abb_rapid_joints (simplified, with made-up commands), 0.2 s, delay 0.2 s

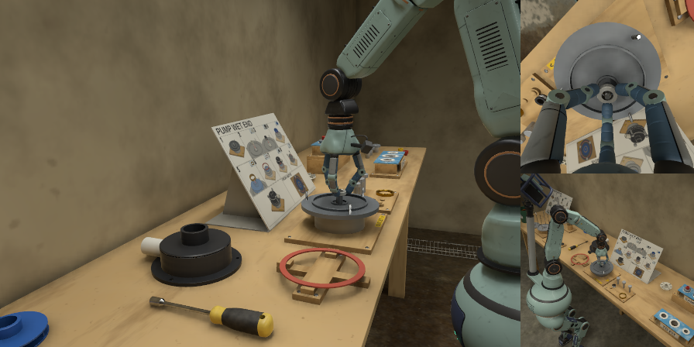R joints 22 0 125 5 46 -50, 316 -128 107, 0 0 -100, 91 42 0, 27, tips 0 -22 147, 19 11 146, -18 11 147. Torso joints 226. Base. Camera 89 796 372, 42 -88 -23, -91 -42 -4
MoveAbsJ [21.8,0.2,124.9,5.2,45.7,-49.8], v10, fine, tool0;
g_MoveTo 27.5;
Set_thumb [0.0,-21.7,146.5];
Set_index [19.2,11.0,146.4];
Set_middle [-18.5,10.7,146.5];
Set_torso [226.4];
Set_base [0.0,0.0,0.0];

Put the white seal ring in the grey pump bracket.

MoveAbsJ [21.8,0.8,125.2,5.3,44.7,-49.9], v20, fine, tool0;
g_MoveTo 12.7;
Set_thumb [0.0,-18.1,145.5];
Set_index [13.8,8.3,144.3];
Set_middle [-13.1,7.0,144.4];
